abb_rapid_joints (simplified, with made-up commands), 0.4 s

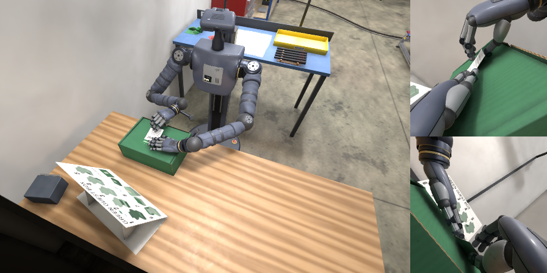R joints 32 32 -56 127 -42 -86 49, 553 -163 137, 74 -40 -55, 63 10 77, 9, tips 17 35 124, 21 60 125, 4 58 125, -12 56 121, -28 58 110. L joints 69 12 -65 58 108 -60 -61, 616 -73 65, 2 -33 -94, -1 94 -33, 32, tips 56 -104 74, 27 -145 95, 5 -155 100, -17 -146 97, -40 -123 85. Torso joints 604. Base. Camera 1160 327 962, -61 -21 -76, -35 94 2
T_ROB_R: MoveAbsJ [32.4,31.6,-56.5,126.5,-42.2,-86.3,49.5], v10, fine, tool0;
T_ROB_R: g_MoveTo 9.1;
T_ROB_R: Set_thumb [17.3,34.8,124.2];
T_ROB_R: Set_index [21.2,59.6,125.4];
T_ROB_R: Set_middle [4.4,58.2,124.6];
T_ROB_R: Set_ring [-12.2,56.0,120.6];
T_ROB_R: Set_little [-27.6,57.8,109.5];
T_ROB_L: MoveAbsJ [69.0,11.8,-64.7,57.5,107.7,-60.4,-60.7], v10, fine, tool0;
T_ROB_L: g_MoveTo 31.5;
T_ROB_L: Set_thumb [55.8,-103.6,74.3];
T_ROB_L: Set_index [27.2,-145.3,94.8];
T_ROB_L: Set_middle [5.0,-155.0,100.3];
T_ROB_L: Set_ring [-17.3,-145.7,96.6];
T_ROB_L: Set_little [-40.3,-123.5,84.7];
Set_torso [604.5];
Set_base [0.0,0.0,0.0];

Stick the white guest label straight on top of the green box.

T_ROB_R: MoveAbsJ [30.9,32.4,-58.1,131.0,-44.0,-89.7,48.3], v80, fine, tool0;
T_ROB_R: g_MoveTo 18.6;
T_ROB_R: Set_thumb [14.3,29.4,124.1];
T_ROB_R: Set_index [21.3,61.8,125.4];
T_ROB_R: Set_middle [4.4,61.2,125.6];
T_ROB_R: Set_ring [-12.2,61.3,121.7];
T_ROB_R: Set_little [-27.6,63.6,109.5];
T_ROB_L: MoveAbsJ [69.4,11.3,-65.6,56.6,107.0,-60.9,-60.2], v20, fine, tool0;
T_ROB_L: g_MoveTo 30.7;
T_ROB_L: Set_index [26.9,-142.2,97.9];
T_ROB_L: Set_middle [3.6,-157.1,94.4];
T_ROB_L: Set_ring [-17.6,-143.2,99.1];
T_ROB_L: Set_little [-40.6,-124.8,83.8];
Set_base [-0.2,0.0,0.0];
